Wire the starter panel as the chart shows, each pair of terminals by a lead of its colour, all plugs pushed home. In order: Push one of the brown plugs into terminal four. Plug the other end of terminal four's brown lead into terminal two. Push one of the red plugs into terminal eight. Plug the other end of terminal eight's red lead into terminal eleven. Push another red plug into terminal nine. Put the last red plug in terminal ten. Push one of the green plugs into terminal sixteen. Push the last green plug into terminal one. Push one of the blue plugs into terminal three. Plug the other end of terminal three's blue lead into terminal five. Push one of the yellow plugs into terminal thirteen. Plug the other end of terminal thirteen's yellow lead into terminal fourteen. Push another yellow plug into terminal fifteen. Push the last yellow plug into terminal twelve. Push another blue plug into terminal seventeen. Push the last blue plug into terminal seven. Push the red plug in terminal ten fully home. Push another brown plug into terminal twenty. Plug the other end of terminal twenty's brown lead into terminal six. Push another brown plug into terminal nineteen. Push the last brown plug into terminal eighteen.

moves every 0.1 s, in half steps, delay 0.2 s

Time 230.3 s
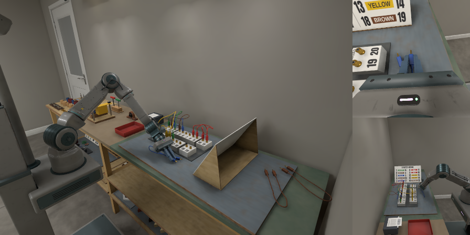C521 R495648470554562443428500431012e406545511

R479408460520518513500
R477406458521520513500
R477404458523522514500
R477404459523522514500
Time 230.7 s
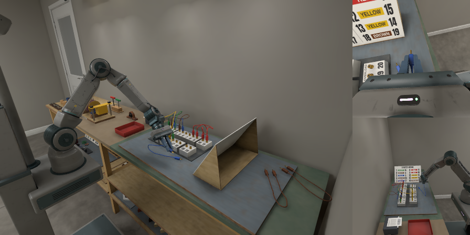C521 R491628462541573446419502441012e403524488

R477404458524522512500
R477404459524522510500
R479406460524522510500
R479404460524522510500
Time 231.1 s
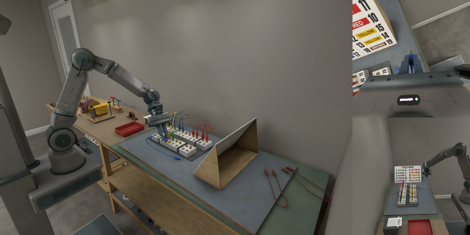C521 R486607453526585455411504455012e395513468

R478404462525522508500
R478404462525522506500
R481404460526522504500
R482406463526522504500
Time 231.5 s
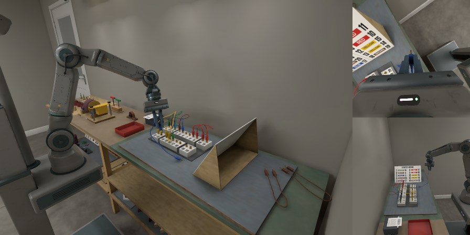C521 R481587445515594468405505471012e388508457

R482426471528524505500
R486452482528526503500
R492492498528526503500
R495528511526528502500
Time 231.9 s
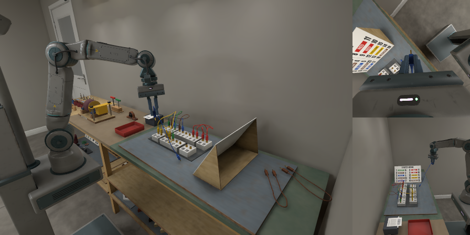C521 R477571438508599486401507489012e385507452

R500562525526528502500
R502582535527528500500
R505584547527528498500
R509574556527528498500
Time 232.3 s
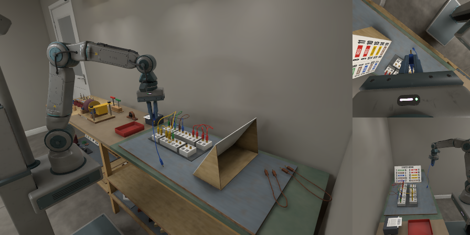C521 R477582443506600504401505510012e388508452

R516556572526528496500
R521538585526528494500
R526518599524528493500
R530504606524526493500
